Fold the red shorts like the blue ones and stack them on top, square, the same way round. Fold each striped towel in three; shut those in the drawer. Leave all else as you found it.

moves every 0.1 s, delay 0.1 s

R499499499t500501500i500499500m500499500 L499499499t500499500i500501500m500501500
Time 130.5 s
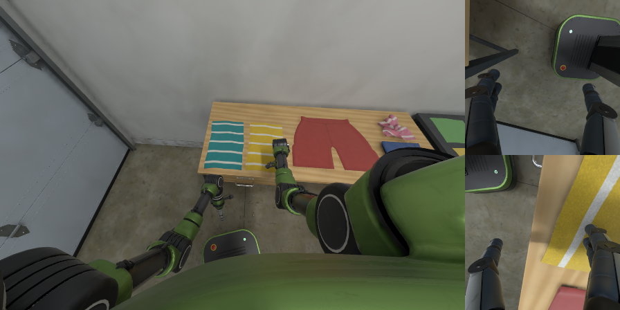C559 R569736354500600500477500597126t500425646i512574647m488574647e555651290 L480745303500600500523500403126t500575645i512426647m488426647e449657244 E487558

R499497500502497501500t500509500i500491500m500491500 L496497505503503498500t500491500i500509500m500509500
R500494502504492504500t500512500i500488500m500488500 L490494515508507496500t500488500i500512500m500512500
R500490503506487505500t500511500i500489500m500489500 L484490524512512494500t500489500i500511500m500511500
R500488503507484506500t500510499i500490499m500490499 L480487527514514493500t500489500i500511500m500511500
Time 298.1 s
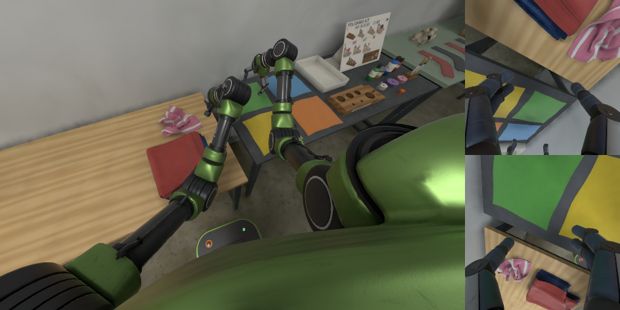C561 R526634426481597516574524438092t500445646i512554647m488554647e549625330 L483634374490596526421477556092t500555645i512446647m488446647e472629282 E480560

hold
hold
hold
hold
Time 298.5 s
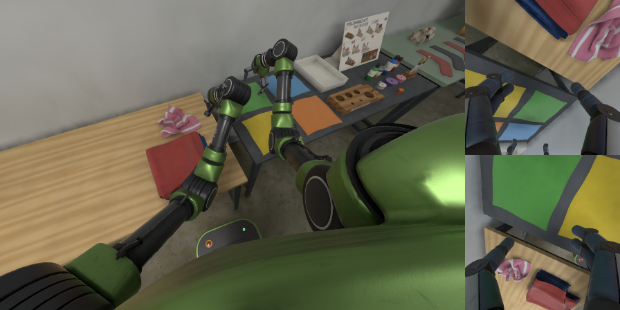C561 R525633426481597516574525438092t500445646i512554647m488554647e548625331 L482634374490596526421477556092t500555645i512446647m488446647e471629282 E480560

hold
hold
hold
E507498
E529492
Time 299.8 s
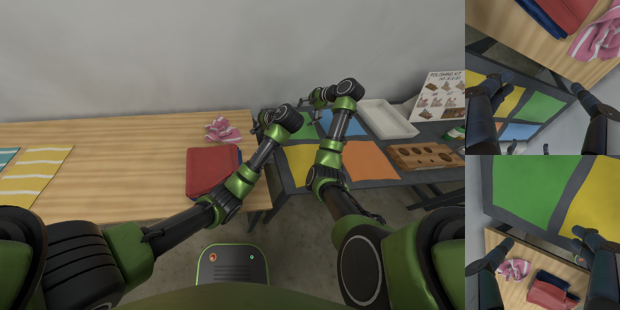C555 R591636404488597521548524416092t500445646i512554647m488554647e580627307 L533636370500596528445477580092t500555645i512446647m488446647e491631287 E500554

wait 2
R508494508507494488500t500504500i500496500m500496500 L493500504t500495500i500505500m500505500
R517489517514488476500t500511500i500489500m500489500 L488502509499501500500t500488500i500512500m500512500
R523483525518483466500t500511500i500489500 L484503513499501501500t500488500i500512500m500512500
R524478527519482463500t500511500i500489500m500489500 L482504513499502501500t500488500i500512500m500512500
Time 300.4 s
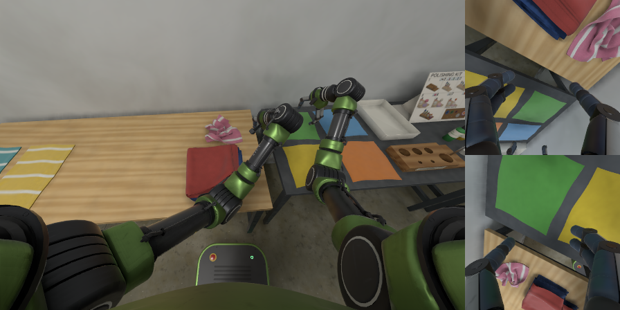C555 R594635407496596527555524420084t500449646i512550647m488550647e579627307 L532636371500596527445477580083t500550645i512451647m488451647e491632288 E500554

R521474527519481461500t500511500i500488500m500489500 L482503513t500489500i500512500m500512500
R518471526518481461500t500512500i500488500m500488500 L482503513499502501500t500494500i500505500m500505500
R514469525517480460500t500512500i500488500m500488500 L482503513i500502500m500502500
R510467524515480460500t500506499i500495499m500495499 L482503513499502501500t500496500i500503500m500503500
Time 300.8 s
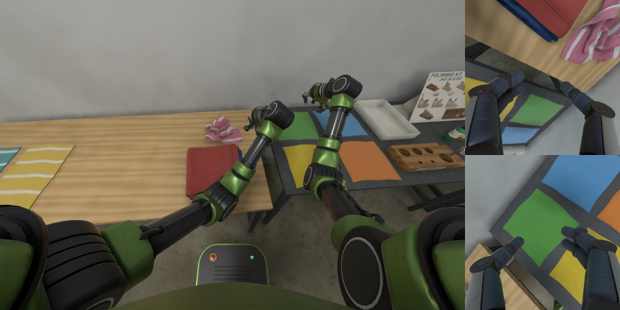C555 R603627416527583549578510439056t500463646i512536647m488536647e577627308 L526638376499597526447478582056t500537645i512464647m488464647e488632290 E500554

R504466523514480459500t500503500i500497500m500497500 L482503513t500487498i500510499m500510499
R498464523513480459500t500506499i500495499m500495499 L481503513t500497500i500503500m500502500
R492464521512480459500t500513497i500490498m500489498 L481503512500501501500t500502500
R487464520512480459500t500503500i500498500m500497500 L481503512499501501500t500505501m500497500
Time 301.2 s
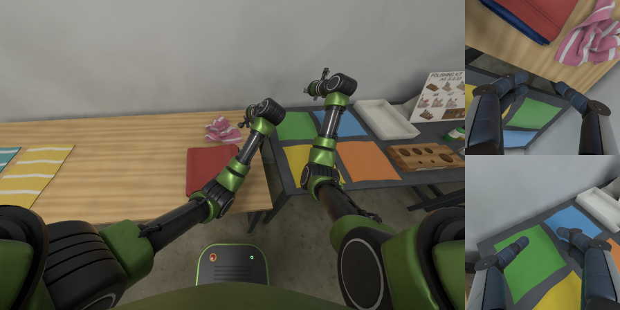C555 R606616425546555569588480458042t500470645i512529646m488530647e575627308 L521639380499597525449478583042t500529645i512470646m488470646e485632292 E500554

R482466518511479459500t500496501i500502501m500502501 L482503511499502500500m500499500
R477468517509479459500 L481503512i500499500
R471470515508479458500m500503500 L481502512500502500500
R466472514507479458500 L480502512
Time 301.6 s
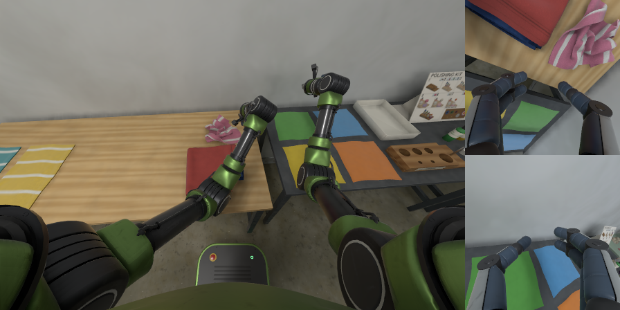C555 R601604432546524586579445473038t500472645i512527647m488527647e572628309 L515640385499597524450479584050t500534645i512468647m488467646e482632294 E500554

R462476512507479458500 L480502511500501501500
R458479511506479459500 L480503510500501501500
R454484508505479459500 L480503510
R451488506504478458500 L480503510500501500500
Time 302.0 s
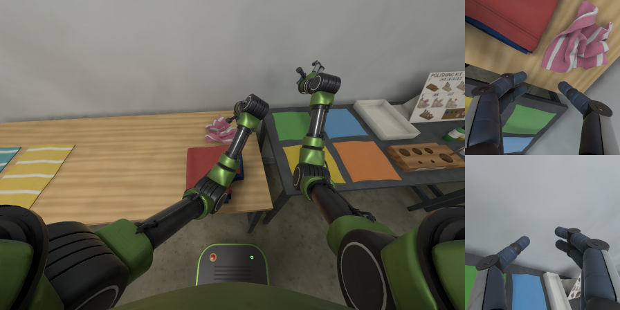C555 R589595437529498596550415483040t500471646i512528647m488528646e568628309 L509641389498597524451478585050t500534646i512467647m488467646e479633296 E500554

R448493504504478458500 L480502510500501500500
R447497503503478458500 L480502510500502500500
R445502501502477459500 L480502510
R445507498501477459500 L479503510
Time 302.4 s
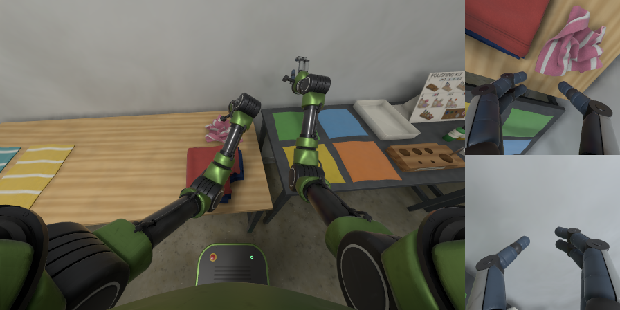C555 R572592439500486599509401486040t500471646i512528647m488528646e564629309 L503642392499597523453479586050t500534646i512467647m488467646e476633297 E500554

R445513495501477459500 L479503510500501500500
R446517493501477459500 L479503509
R447521491500477459500 L479502508500501501500
R449525489499476459500 L479502508500501501500
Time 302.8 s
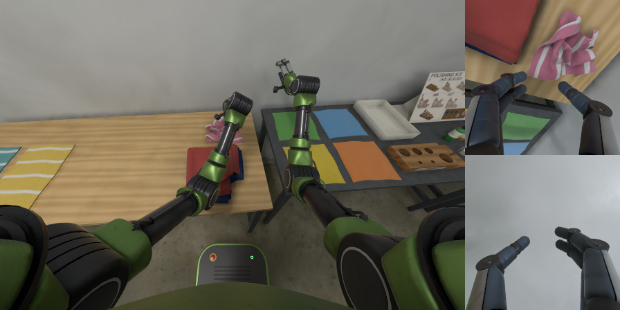C555 R554596439469492595467407481040t500471646i512528647m488528646e560630309 L496644396499597523454479586050t500534646i512467647m488467646e472634298 E500554

R452529487499476459500 L479502508
R455533485498476460500 L479503508500501500500
R458535483498476460500 L479503508500501500500
R461537481497475460500 L479503508
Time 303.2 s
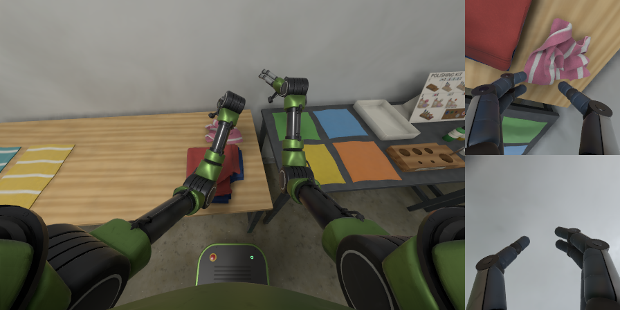C555 R537606435445513583436430468040t500471646i512528647m488528646e556630309 L489645399498597523455479587050t500534646i512467647m488467646e469634300 E500554

R464538479497475460500 L479502508500501500500
R469539477497475460500 L479502508
R473540476497474461500 L479502507
R477540475496474461500 L479502507501501500500
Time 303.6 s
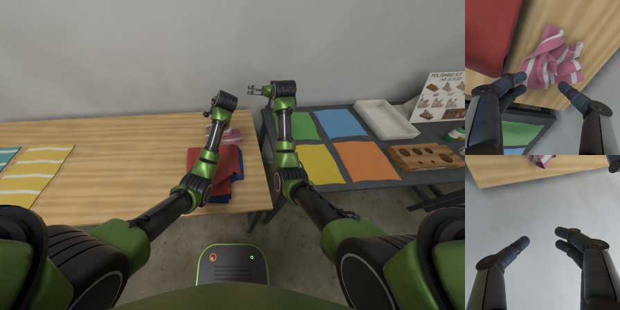C555 R525619428437543565422463449040t500471646i512528647m488528646e551631307 L483646402498597523456479587050t500534646i512467647m488467646e466634301 E500554

R482539475495474461500 L479502506
R485538475495474461500 L478502506
R489535475495473462500 L478502506501501501500
R492533474495473462500 L478502506
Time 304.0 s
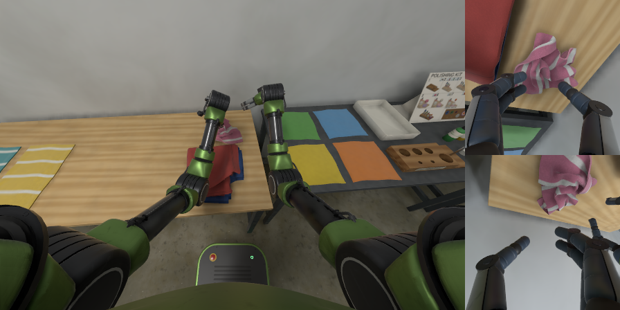C555 R519633420447572544431493428040t500471646i512528647m488528646e546632306 L476647404499597523457478588050t500534646i512467647m488467646e463634301 E500554

R496530475495473462500 L479502506
R498528475494472462500 L479501506
R500525477494472462500 L478501505
R501521479494473465500 L480501505501501500500
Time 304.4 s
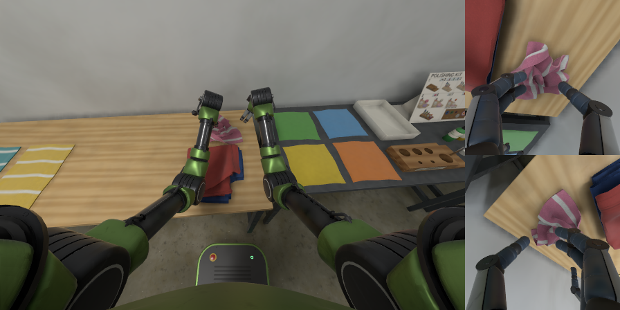C555 R517645411472592527458513410040t500471646i512528647m488528646e541633304 L469648407498597524458478588050t500534646i512467647m488467646e460635302 E500554

R501514485495481475500 L485501503
R502507491497490486500 L492500501
hold
hold
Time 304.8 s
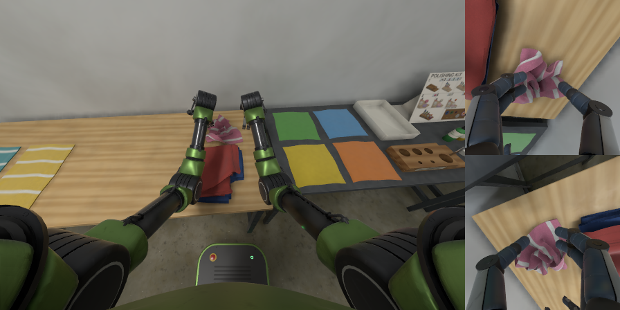C555 R519650406498598517486517402040t500471646i512528647m488528646e538634302 L464648408498597524458477588050t500534646i512467647m488467646e457635302 E500554

hold
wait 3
R501499500 L501499499
hold
hold
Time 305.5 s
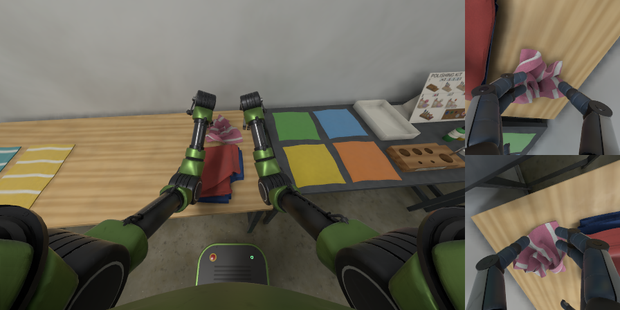C555 R519651405499599517487517402040t500471646i512528647m488528646e538634302 L463648408498597524458477588050t500534646i512467647m488467646e457635302 E500554

hold
hold
R493511500497500500500t500499500i500501500m500501500 L501513501496503500500t500498500i500501500m500501500
R486524502495500500500 L502527502491507500500t500493499i500505500m500505500
R480534503492500499500 L502539504488510500500t500498500i500502500m500501500
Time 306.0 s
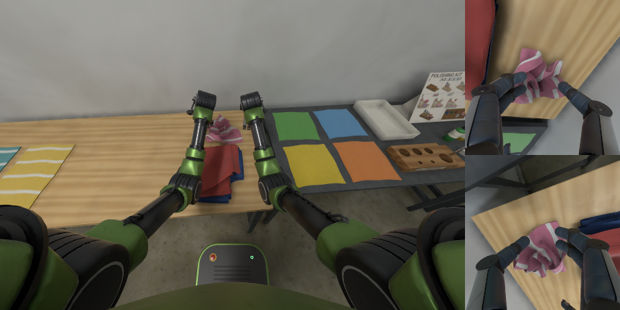C555 R519651406499599517487516402040t500471646i512528647m488528646e538634303 L464649408498597524459478588049t500534646i512467647m488467646e457635302 E500554

R478537504491500499500 L502542505487511500500t500493498i500506499m500506499
R477537504491500499500 L503543505487511500500t500502500i500499500m500500501
R479536503492500500500 L503541504488511500500i500499500m500499500
R486530501495500500500 L502533502
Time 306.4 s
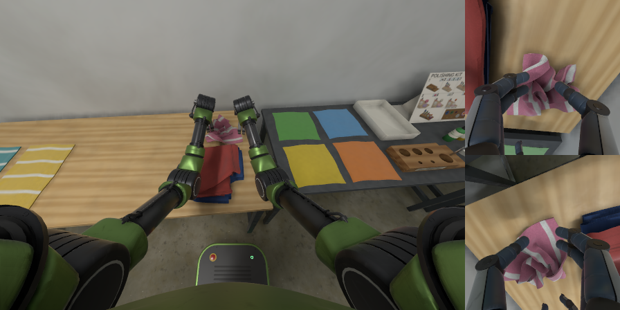C555 R512663407500600507487506401042t500470646i512528647m488529646e535630305 L464662410500600509470491595039t500528644i512472646m488471646e456632305 E500554

R493524498 L501522500496504500500m500499500
R498519497 L501514499
R500518496 L501511498
R500517497 L500511498
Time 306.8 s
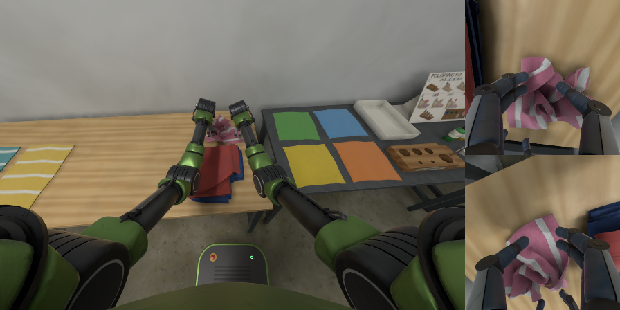C555 R508673407500600502487502401042t500470646i512528647m488529646e533628307 L465672410500600502476498597045t500531645i512470646m488469647e456630307 E500554

R500517497 L500511499
R500515498 L500510500
R500512498 L500509499
R501510499 L500508499
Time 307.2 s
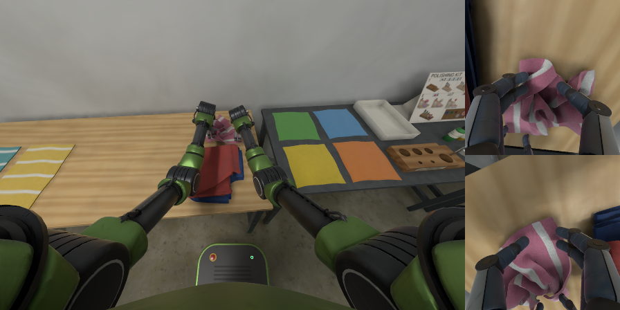C555 R508678407500600502487502401042t500470646i512528647m488529646e533629306 L465676411500600502476498597045t500531645i512470646m488469647e456630307 E500554

R501509499 L500507499
R501506499 L500505499
hold
hold
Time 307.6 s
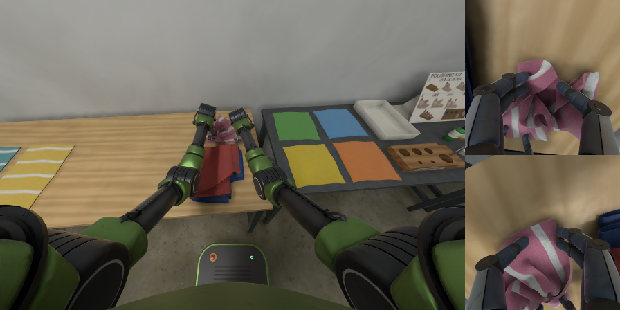C555 R508681407500600502487502401042t500470646i512529647m488529646e533629306 L465678411500600502476498597045t500531645i512470646m488469647e456630307 E500554

hold
Ri500501500
Rm500500501
hold
hold
L501500500
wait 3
L500502499498500500500
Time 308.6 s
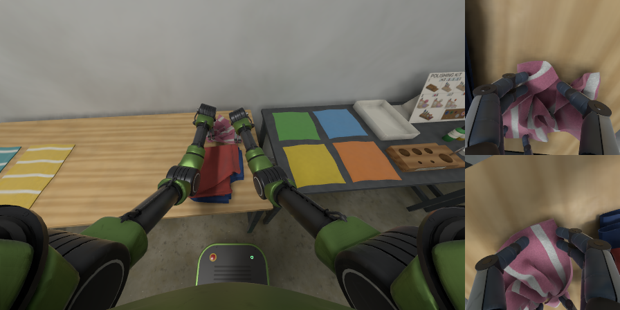C555 R508681407500600502487502401042t500470645i512529646m488529647e533629306 L465679411500600502476498597045t500531645i512470646m488469647e456630308 E500554

Rm500499500 L500503499497500500500
R501502499 L500503499497500500500m500501500
hold
Ri500500501
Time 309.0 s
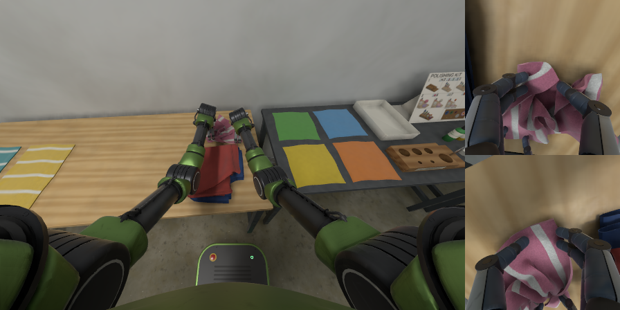C555 R508681407500600502487502401042t500470645i512529646m488529647e533629306 L465680411500600499476501597045t500531645i512470646m488470646e456629309 E500554

hold
hold
Rt500505500i500495500m500495500 Lt500496500i500505500m500505500
hold
Rt500505500i500495500m500495500 Lt500496500
